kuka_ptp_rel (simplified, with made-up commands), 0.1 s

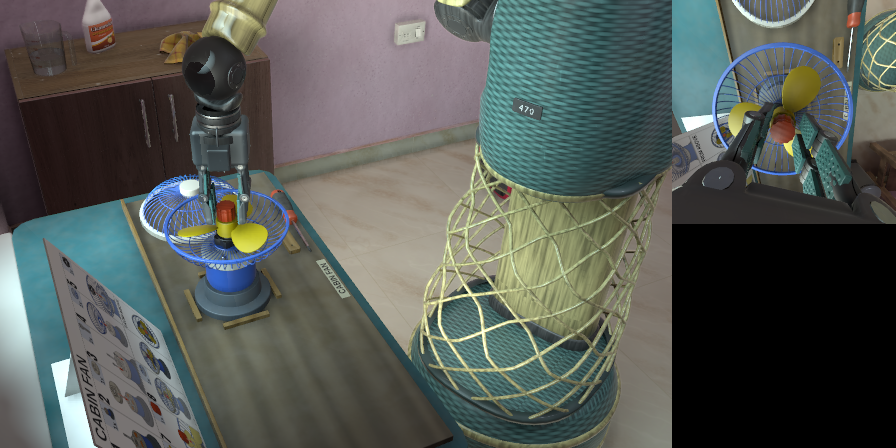R joints 144 2 5 97 -7 -47 144, 778 -195 198, -1 0 -100, -69 72 0, 35. Torso joints 556. Camera 1384 551 864, -61 -53 -59, -66 75 2

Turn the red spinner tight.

PTP_REL {A1 -0.10, A2 0.94, A3 0.80, A4 -0.12, A5 -1.56, A6 -0.32, A7 -3.60}
GRIP(41.9)
